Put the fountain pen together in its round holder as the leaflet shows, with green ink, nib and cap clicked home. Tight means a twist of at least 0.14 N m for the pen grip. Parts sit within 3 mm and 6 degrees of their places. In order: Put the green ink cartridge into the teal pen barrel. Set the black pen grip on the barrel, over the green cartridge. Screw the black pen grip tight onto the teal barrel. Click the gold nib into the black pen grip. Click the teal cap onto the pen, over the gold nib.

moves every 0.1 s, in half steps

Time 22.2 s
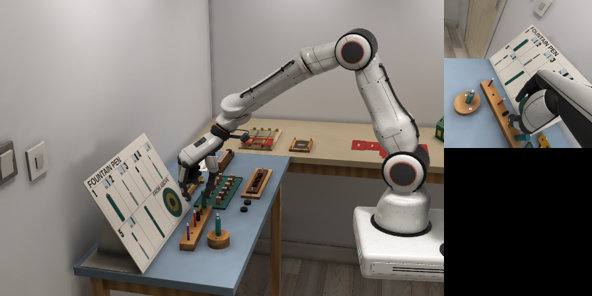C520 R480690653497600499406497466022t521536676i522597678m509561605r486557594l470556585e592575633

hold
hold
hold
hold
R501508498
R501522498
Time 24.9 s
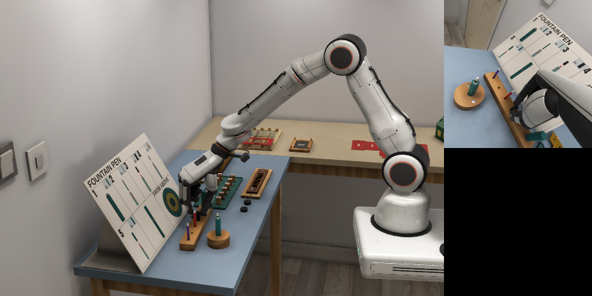C520 R479705652497600499406497466002t522548676i523582678m509561605r486557594l470556585e585579636

Rt500504500i500495500
Rt500504500i501494500
Rt500503499i501495498m500500499
Rt501509497i502490496m500500496r500500496l500500497
Rt502515495i503485494m500499495l501500496
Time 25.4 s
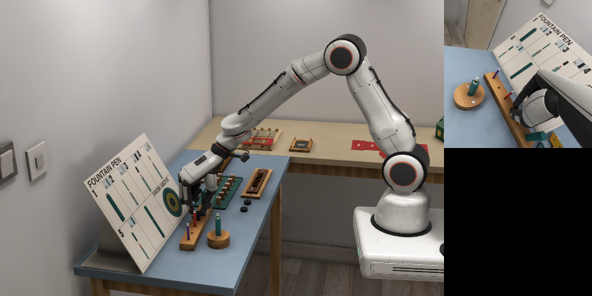C520 R479705652497600499406497466000t521550676i523578678m509562603r486558591l470556583e585579636

Rt502516495m500500495r500500496l501501496
Rt502516495i502484494m500500495r500500496l501501496
Rm500500496r500500496
Rm500500496r500501496l501501497
Rm500500496r500501496l500501497
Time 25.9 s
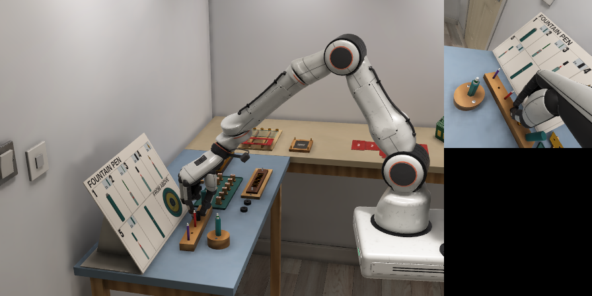C520 R479705652497600499406497466000t521551676i523578678m509562595r486558585l470557577e585579636

Rm500500496r499501496l500501497
Rm500500496r499501496l500501497
hold
Rt503515495m500501497r500502498l500501498
hold
